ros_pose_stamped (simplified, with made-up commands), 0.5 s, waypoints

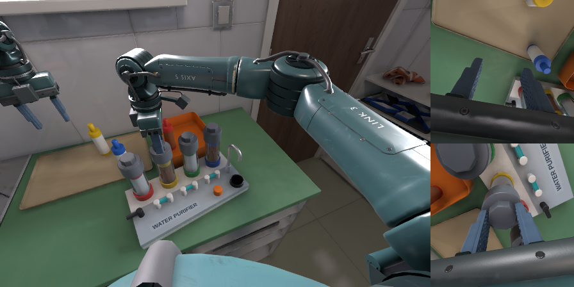R 509 38 1013, -1 0 -100, -100 2 1, 36. L 624 316 1062, 0 -1 -100, 30 -95 1, 54. Base. Camera 110 -21 1361, 71 -18 -68, -25 -97 0
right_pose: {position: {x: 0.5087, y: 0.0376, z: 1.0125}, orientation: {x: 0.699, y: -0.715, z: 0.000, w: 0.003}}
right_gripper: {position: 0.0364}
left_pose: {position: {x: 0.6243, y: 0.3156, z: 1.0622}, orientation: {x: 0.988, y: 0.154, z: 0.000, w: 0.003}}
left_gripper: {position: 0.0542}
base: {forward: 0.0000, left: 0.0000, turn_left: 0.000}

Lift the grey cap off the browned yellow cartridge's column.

right_pose: {position: {x: 0.5074, y: 0.0404, z: 1.0128}, orientation: {x: 0.961, y: -0.278, z: -0.002, w: -0.001}}
right_gripper: {position: 0.0265}
left_pose: {position: {x: 0.6240, y: 0.3159, z: 1.0623}, orientation: {x: 0.988, y: 0.154, z: 0.000, w: 0.003}}
base: {forward: -0.0001, left: -0.0001, turn_left: 0.000}
